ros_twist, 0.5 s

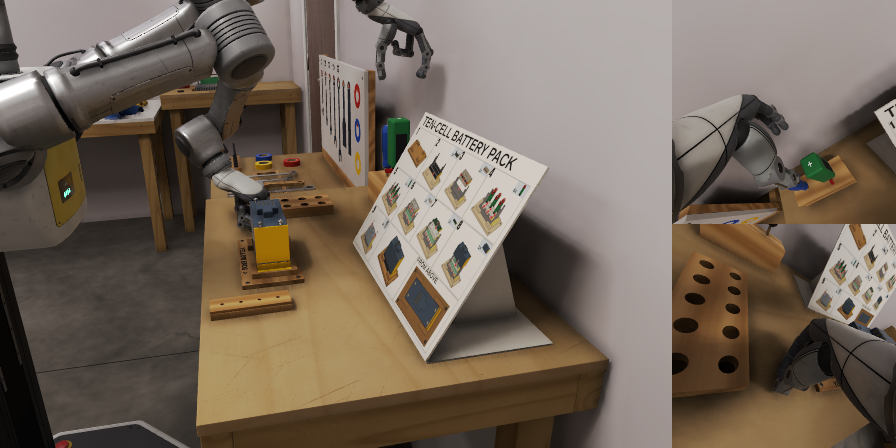R 458 91 3, 0 0 -100, 85 -53 0, 0, tips 19 45 122, 19 58 123, 7 47 75, -11 44 68. L 802 110 326, 1 3 -100, -100 -1 -1, 69, tips 12 -8 134, 26 -93 135, 7 -94 135, -11 -44 71. Base. Camera 419 -1038 448, 18 91 -36, 98 -21 -2

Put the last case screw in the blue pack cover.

right_twist: {linear: {x: 0.001, y: 0.001, z: 0.013}, angular: {x: 0.00, y: 0.00, z: 0.00}}
right_gripper: {position: 0.000}
right_thumb: {thumb_x: 0.000, thumb_y: 0.000, thumb_z: 0.000}
right_index: {index_x: 0.001, index_y: -0.002, index_z: 0.000}
right_middle: {middle_x: 0.000, middle_y: 0.000, middle_z: -0.007}
right_ring: {ring_x: 0.000, ring_y: 0.001, ring_z: -0.006}
left_twist: {linear: {x: 0.000, y: 0.000, z: 0.000}, angular: {x: 0.00, y: 0.00, z: 0.00}}
left_gripper: {position: 0.070}
left_thumb: {thumb_x: 0.000, thumb_y: 0.000, thumb_z: 0.000}
left_index: {index_x: 0.000, index_y: 0.000, index_z: 0.000}
left_middle: {middle_x: 0.000, middle_y: 0.000, middle_z: 0.000}
left_ring: {ring_x: 0.000, ring_y: 0.000, ring_z: 0.000}
cmd_vel: {linear: {x: 0.000, y: 0.000}, angular: {z: 0.000}}
